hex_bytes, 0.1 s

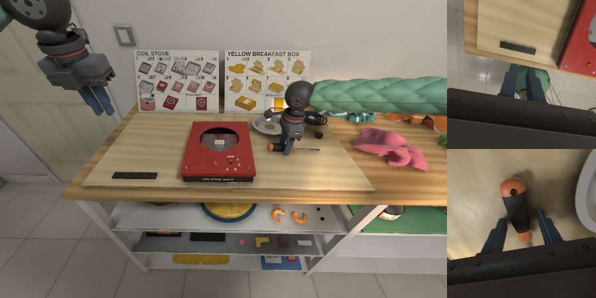R 235 446 522, 0 100 0, 1 0 100, 52. L -291 212 388, 0 99 14, 100 0 -2, 17. Base. Camera 476, 0 66 75, 100 0 0

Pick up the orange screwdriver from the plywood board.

80080080080080080087D800800800800800800D8F800800800
